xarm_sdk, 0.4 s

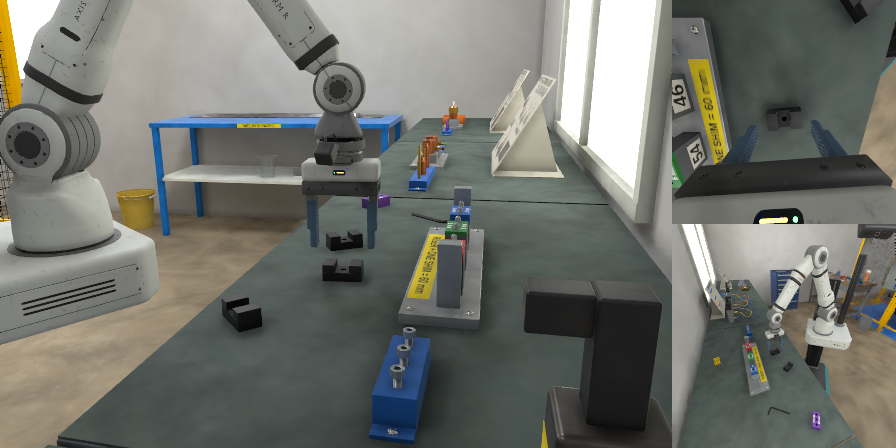R 365 -320 63, 0 0 -100, -64 77 0, 76. Base. Camera -192 -951 323, 63 73 -27, 75 -66 -2
arm.set_servo_cartesian([365.0, -319.6, 63.4, 179.8, -0.1, -140.5])
arm.set_gripper_position(584)
base.move(0.0, 0.0, 0.0)

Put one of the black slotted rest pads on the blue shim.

arm.set_servo_cartesian([366.0, -319.0, 30.5, 180.0, 0.4, -139.8])
base.move(-0.1, 0.0, 0.0)
